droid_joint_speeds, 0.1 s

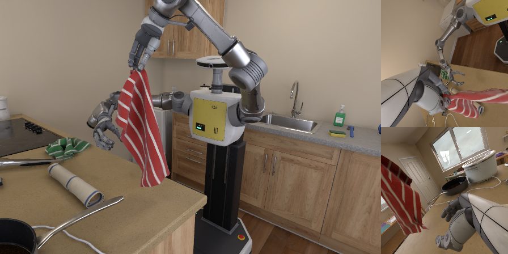R joints 62 72 -65 100 -45 24 -160, 638 -123 1065, -15 87 -48, 99 16 -1, 43, tips 14 21 134, 25 80 136, 7 80 135, -11 82 131. L joints 114 44 -51 60 121 -97 -66, 671 74 1372, 43 -9 -90, 43 90 12, 0, tips 18 -45 133, 25 -60 135, 6 -59 134, -11 -56 132. Torso joints 654. Base. Camera 1162 657 1400, -77 -58 -28, -61 79 4

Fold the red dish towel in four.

[-0.31, -0.20, 0.32, -0.06, 0.02, -0.01, -0.17, 0.58, 0.000, 0.000, 0.000, 0.000, 0.000, 0.000, 0.000, 0.000, 0.000, 0.000, 0.000, 0.000, 0.03, -0.08, 0.02, -0.15, -0.02, -0.22, -0.40, 1.00, 0.000, 0.000, 0.000, 0.000, 0.000, 0.000, 0.000, 0.000, 0.000, 0.000, 0.000, 0.000, 0.006, 0.000, 0.000, 0.00]
